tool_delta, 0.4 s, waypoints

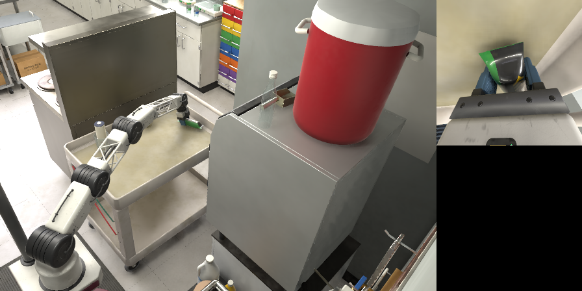R -152 1554 2085, 22 98 0, 39 -8 92, 50. Camera 2343, 4 65 76, 100 -6 0

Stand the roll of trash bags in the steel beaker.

R499499408500515501490
